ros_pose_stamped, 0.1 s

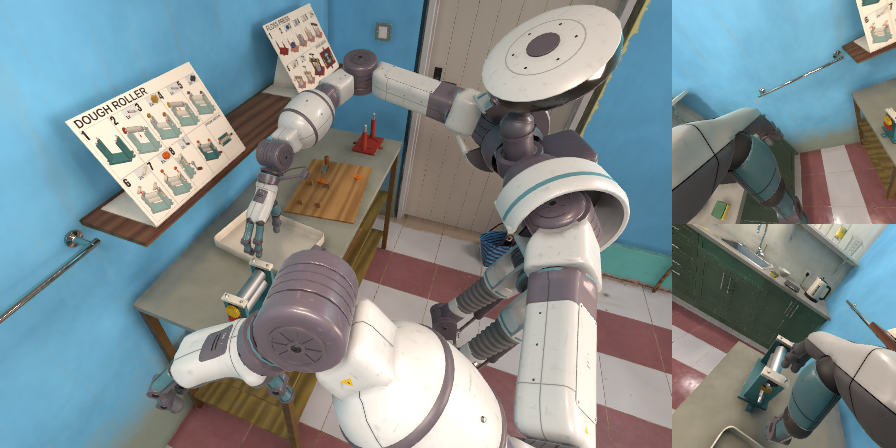R 732 -14 1017, 1 5 -100, 41 91 5, 94, tips 22 2 153, 33 116 155, 9 119 154. L 657 565 1294, 0 0 -100, -100 0 0, 119, tips 21 14 152, 30 -130 154, 6 -130 154. Base. Camera 516 785 1796, 1 -75 -67, -100 -1 0
right_pose: {position: {x: 0.7323, y: -0.0143, z: 1.0171}, orientation: {x: 0.211, y: 0.977, z: 0.025, w: 0.002}}
right_gripper: {position: 0.0945}
right_thumb: {thumb_x: 0.0215, thumb_y: 0.0024, thumb_z: 0.1529}
right_index: {index_x: 0.0333, index_y: 0.1158, index_z: 0.1552}
right_middle: {middle_x: 0.0091, middle_y: 0.1186, middle_z: 0.1541}
left_pose: {position: {x: 0.6569, y: 0.5654, z: 1.2942}, orientation: {x: 0.707, y: -0.707, z: 0.001, w: 0.001}}
left_gripper: {position: 0.1190}
left_thumb: {thumb_x: 0.0214, thumb_y: 0.0135, thumb_z: 0.1519}
left_index: {index_x: 0.0299, index_y: -0.1296, index_z: 0.1536}
left_middle: {middle_x: 0.0058, middle_y: -0.1301, middle_z: 0.1545}
base: {forward: 0.0000, left: 0.0000, turn_left: 0.000}

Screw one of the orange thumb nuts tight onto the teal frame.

right_pose: {position: {x: 0.7090, y: -0.0676, z: 1.0138}, orientation: {x: 0.215, y: 0.976, z: 0.022, w: -0.002}}
right_gripper: {position: 0.0790}
right_thumb: {thumb_x: 0.0215, thumb_y: 0.0133, thumb_z: 0.1529}
right_index: {index_x: 0.0338, index_y: 0.1111, index_z: 0.1543}
right_middle: {middle_x: 0.0091, middle_y: 0.1076, middle_z: 0.1541}
left_pose: {position: {x: 0.6564, y: 0.5649, z: 1.2950}, orientation: {x: 0.707, y: -0.707, z: 0.001, w: 0.001}}
base: {forward: 0.0000, left: -0.0002, turn_left: 0.000}
